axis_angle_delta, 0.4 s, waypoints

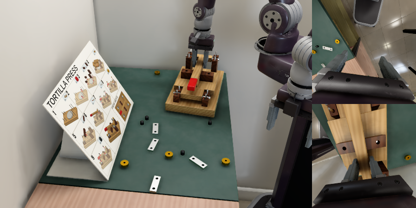R 61 -484 975, 1 1 -100, 46 -89 0, 34. L 350 14 1057, 0 0 -100, 0 100 0, 94. Base. Camera 1078 224 1602, -61 -57 -56, -68 73 -1

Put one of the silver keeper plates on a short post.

right position: 1.1 0.3 3.0; rotation: -0.80 0.57 -0.18 0.2
left position: 0.0 0.0 0.0; rotation: -0.96 -0.27 0.03 0.1
base: 0.0 0.0 0.1
